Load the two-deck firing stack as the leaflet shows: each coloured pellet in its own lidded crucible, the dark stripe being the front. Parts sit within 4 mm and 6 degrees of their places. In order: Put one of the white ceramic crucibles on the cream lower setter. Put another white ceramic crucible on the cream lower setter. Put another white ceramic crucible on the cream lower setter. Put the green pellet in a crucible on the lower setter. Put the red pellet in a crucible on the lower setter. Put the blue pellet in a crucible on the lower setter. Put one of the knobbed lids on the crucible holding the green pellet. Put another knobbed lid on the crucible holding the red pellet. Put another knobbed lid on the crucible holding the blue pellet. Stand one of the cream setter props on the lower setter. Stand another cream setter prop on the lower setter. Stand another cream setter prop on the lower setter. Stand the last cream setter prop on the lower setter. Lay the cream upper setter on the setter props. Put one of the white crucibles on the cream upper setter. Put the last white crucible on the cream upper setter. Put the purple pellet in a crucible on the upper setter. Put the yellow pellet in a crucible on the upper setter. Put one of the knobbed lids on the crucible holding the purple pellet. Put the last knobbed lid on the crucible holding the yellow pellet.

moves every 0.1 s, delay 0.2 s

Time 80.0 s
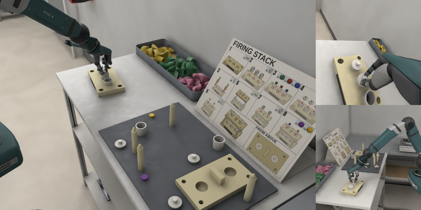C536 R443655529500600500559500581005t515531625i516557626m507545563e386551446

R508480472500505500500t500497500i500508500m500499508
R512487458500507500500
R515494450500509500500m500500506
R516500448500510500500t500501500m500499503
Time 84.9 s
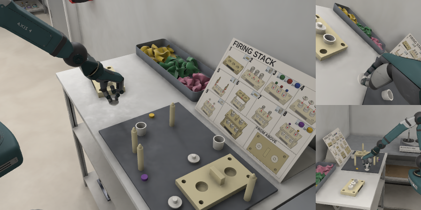C536 R459651478500600499585501553001t515534624i516556626m507543565e377544424

R483493560501487500500
R483495560501488500500
R483497556501489500500
R486505544501492501500
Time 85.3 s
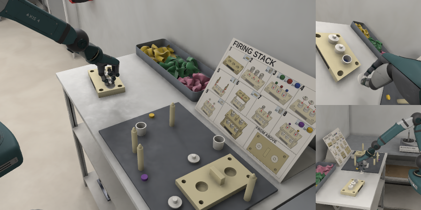C536 R454648498500600499575500566002t515534624i516556626m507544563e379545429

R490512529501495500500
R494510515
R497504506500499500500
hold
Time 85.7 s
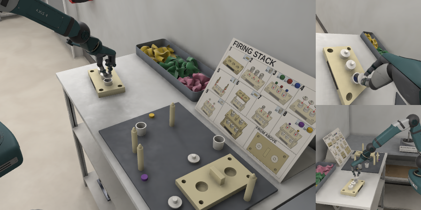C536 R449649515500600500567500574002t515534624i516556626m507544563e383548437

hold
R499504500501500500500
R499509500
R500511500
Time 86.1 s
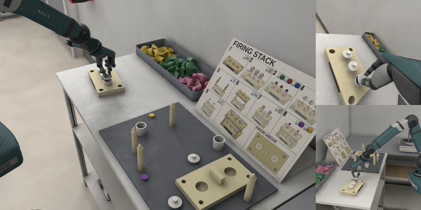C536 R448651517500600500566500575002t515534624i516556626m507544563e384548438

R500509500
hold
R500501500
hold
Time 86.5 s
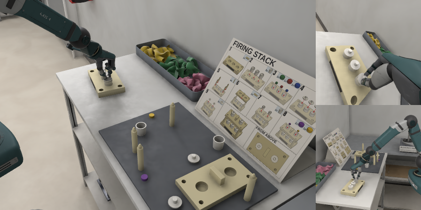C536 R448654517500600500566500575002t515534624i516557626m507544563e385549440

hold
R500501500t502507499i501493498
Rt500502499i500498499
Rt500499500i500501500
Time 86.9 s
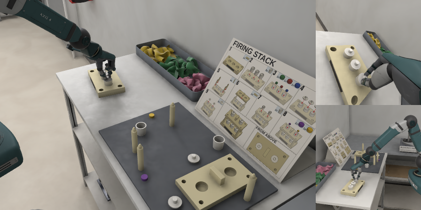C536 R448655517500600500566500575002t515534624i516557626m507544563e385549440

R501499499500500500500t500497500i500503500
R506491494500502500500t500495500i500505500
R513482487500504500500t500484500i499518499m500501503
R524480476500507500500t500489500i499515499m500499504
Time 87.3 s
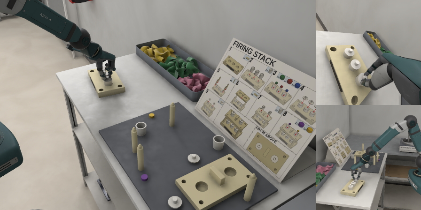C536 R448655517500600500566500575004t515532624i516558626m507544563e385549440

R534484467500510500500t500493500i499510500m500499508
R541488461500512500500i500502500m500498508
R543489459500512500500t500501500m499500506
R543489458499512500500m499500504
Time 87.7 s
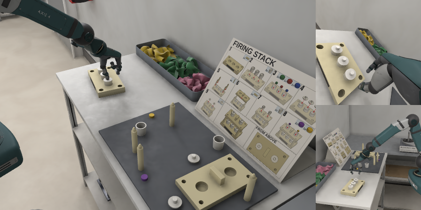C536 R459647506500600500575500567023t515520625i515573626m507543569e385547433

R543489457499512500500
R543489457500512500500m500500501
R543489457500512500500
R543490457500511500500
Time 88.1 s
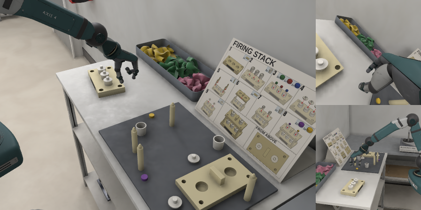C536 R474643492500600500584500555022t515521625i516573626m506543574e387547431

R543490457500511499500
R543490457500511499500
R542490457500510500500
R542492457499510500500
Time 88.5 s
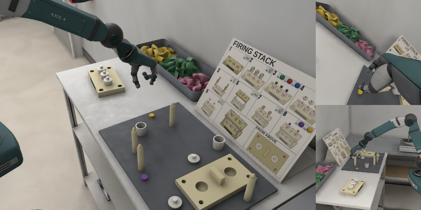C536 R491639476500600500592500540022t515521625i516573626m506543574e393549428

R540495459500509499500
R530503468500507499500
R520510479500504499500
R510509489
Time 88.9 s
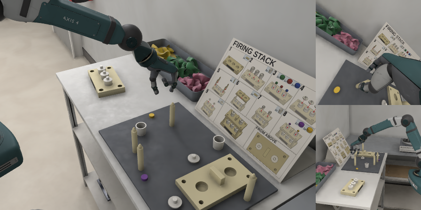C536 R509635458500600500597500525022t515521625i516573626m506543574e403553425

R503504495
R500500498500500500500
hold
hold
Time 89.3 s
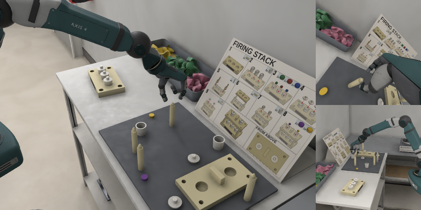C536 R513638454500600500597500522022t515521625i516573626m506543574e405554425

R500507500t500506500i500495500
R499515500
R500521500i500494500
R500520500t500505500i500494500
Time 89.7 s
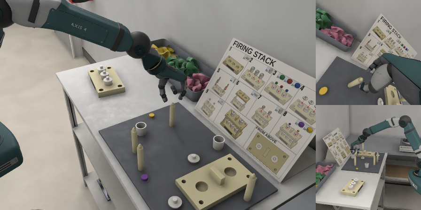C536 R513640454500600500597500522019t515523625i516571626m506543574e406554425

R500516500t500505500i500494500
R500511500t500505500i500494500
R500506500t500505500i500494500
Rt499505500i500494500
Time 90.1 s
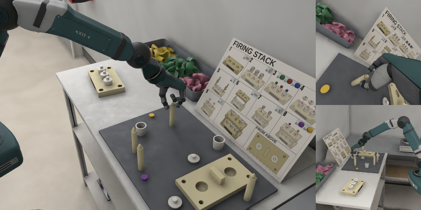C536 R513648454500600500597500522009t516529625i516564626m506543574e408556426

Rt500501499i500498499
Rt500505498i500494498
Rt501509497i501491497m500500497
R499499501t501511497i502489497
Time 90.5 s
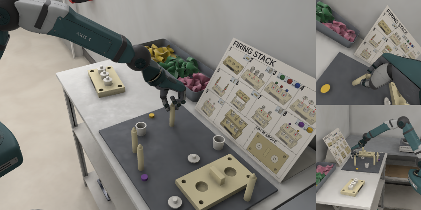C536 R513648454500600500597500522005t515531625i516561626m506543574e409556426

R495491506500499500500m500500497
R490484513500497500500t501511497m500500497
R482484527500494500500m500500497
R474489538500492500500m500500497
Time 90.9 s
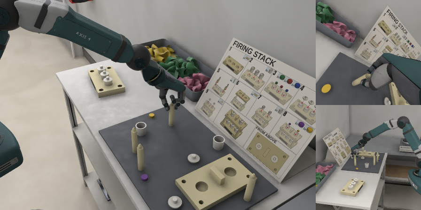C536 R512647455500600500597500523005t515532624i516560626m506543571e408556426

R469493545500490500500
R468494546500490500500m500500497
R468495546500490500500
R468497547500489501500
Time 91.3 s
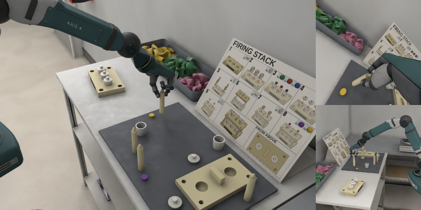C536 R501642470501600500594499535004t515532624i516560626m506544568e399552429

R468496548500489501500m500500497
R468496548500489500500
R467496547501489500500
R467496547501489500500t502511497m500501498
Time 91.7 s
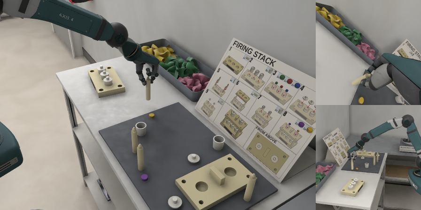C536 R490641486500600500588500547005t515532624i516560626m506544566e395551432

R467496548500489501500
R467496548500489501500
R467496547501490500500
R467496547501490500500
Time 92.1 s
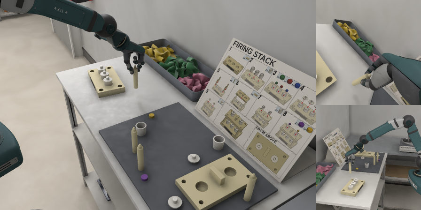C536 R477639505500600500579500561005t515532624i516560626m506545563e392550436

R467496547500489500500
R467496547500489500500
R467496547501490500500
R466496547501491501500
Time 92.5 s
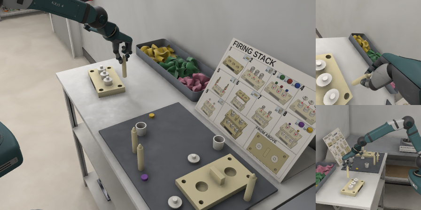C536 R464638524500600500569500572005t516532624i516560626m506545562e390551442

R466499546500491501500
R469501543500491500500
R476508533500493500500
R485513521501496500500
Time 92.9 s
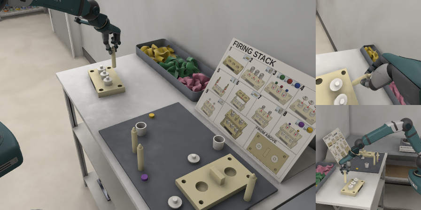C536 R451636543500600500559500581005t516532624i516560626m506545562e388554450

R492510510
hold
hold
hold
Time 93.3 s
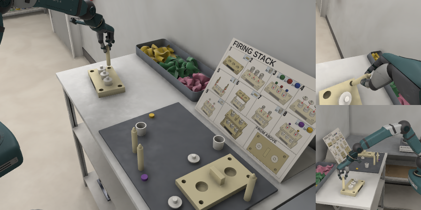C536 R444640552500600500553500585005t516532624i516560626m506545562e389557455

R501505500
R502510501
R502514501
R501514500
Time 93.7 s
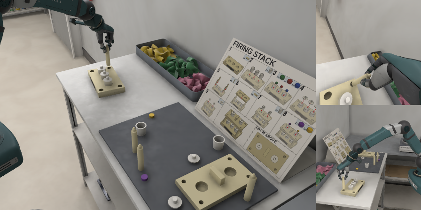C536 R444642552500600500553500585005t516532624i516560626m506545562e389557456

R500513499
R500510500
R500505500
hold
